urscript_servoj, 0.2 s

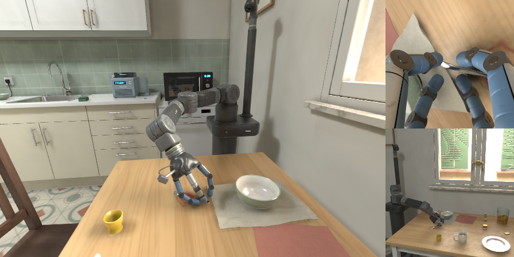R joints 59 92 86 47 127 -70 -25, 664 -254 27, 39 48 -79, -90 2 -43, 30, tips 0 -23 146, 23 0 147, 0 23 147, -23 0 146. Camera 1134 -324 401, -95 9 -30, 10 99 -2
servoj([1.0341, 1.6054, 1.5037, 0.8200, 2.2177, -1.2274, -0.4417])
rq_move(205)
set_thumb([0.000, -0.023, 0.146])
set_index([0.023, 0.000, 0.147])
set_middle([0.000, 0.023, 0.147])
set_ring([-0.023, 0.000, 0.146])

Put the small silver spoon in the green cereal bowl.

servoj([1.0347, 1.6068, 1.5024, 0.8220, 2.2165, -1.2245, -0.4413])
set_thumb([0.000, -0.022, 0.146])
set_index([0.022, 0.000, 0.147])
set_middle([0.000, 0.022, 0.146])
set_ring([-0.022, 0.000, 0.146])
